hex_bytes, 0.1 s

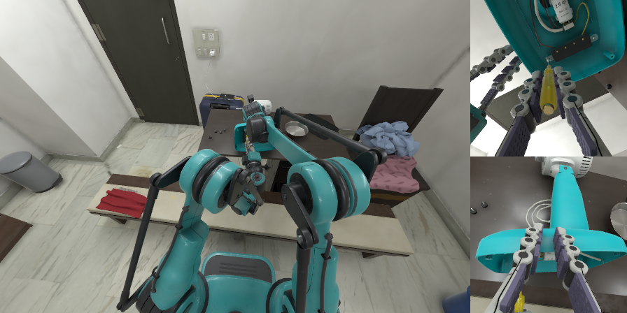R 95 553 713, 11 70 71, 99 -2 -13, 17. L 68 610 603, -8 11 99, -23 96 -13, 14. Camera 766, 0 77 64, 100 0 0

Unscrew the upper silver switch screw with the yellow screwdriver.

800800800800800800DA27FB7FA8047FD8055FFFFF
